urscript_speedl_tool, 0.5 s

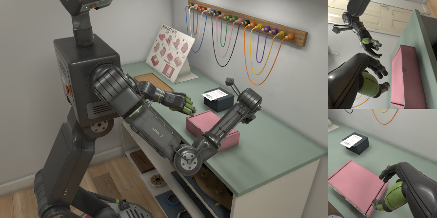R 261 644 992, -43 85 31, 72 12 68, 53, tips 15 11 125, 23 80 126, 6 78 125, -10 40 66, -21 39 60. L 99 665 1084, 67 68 30, -65 35 67, 15, tips 15 -32 124, 23 -61 125, 6 -62 125, -10 -40 66, -21 -39 60. Base. Camera 1614, -1 51 86, 100 2 0

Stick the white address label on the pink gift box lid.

speedl(in_tool([-0.028, -0.024, -0.021, 0.10, -0.01, -0.10]), a=5) # right
rq_move(212) # right
set_thumb([0.000, 0.030, 0.000]) # right
set_index([0.000, -0.027, 0.000]) # right
set_middle([0.000, -0.026, 0.000]) # right
set_ring([0.000, 0.000, 0.000]) # right
set_little([0.000, 0.000, 0.000]) # right
speedl(in_tool([-0.090, 0.066, 0.037, 0.10, -0.12, -0.69]), a=5) # left
rq_move(209) # left
set_thumb([0.000, 0.003, 0.000]) # left
set_index([0.000, -0.003, 0.000]) # left
set_middle([0.000, -0.002, 0.000]) # left
set_ring([0.000, 0.000, 0.000]) # left
set_little([0.000, 0.000, 0.000]) # left
set_base([0.000, 0.000, 0.000])
